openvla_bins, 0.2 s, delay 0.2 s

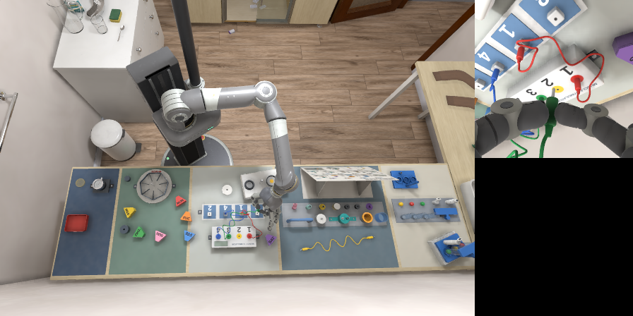R 113 266 1304, -36 61 71, 71 67 -21, 5, tips 0 -17 159, 30 94 176, 0 11 161, -30 95 176. Base. Camera 2279, 3 -33 -94

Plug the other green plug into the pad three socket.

130 135 152 126 120 119 0 128 131 126 128 128 128 128 124 124 128 128 128 128 128 128
